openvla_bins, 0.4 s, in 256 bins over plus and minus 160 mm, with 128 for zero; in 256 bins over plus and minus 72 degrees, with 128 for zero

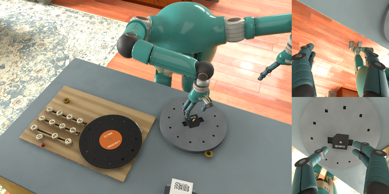R 215 64 1120, 1 68 73, -89 34 -30, 62, tips 0 -40 145, 12 39 147, -12 39 147. L 575 -84 1128, 0 66 75, -100 -1 2, 126, tips 0 75 145, 12 -74 147, -12 -74 147. Base. Camera 986, 0 -66 -75

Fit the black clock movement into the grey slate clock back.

128 141 144 106 133 125 129 128 127 128 128 128 128 128 128 128 128 128 128 128 128 128 255 128 128 128 128 128 128 128 128 128 128 128 128
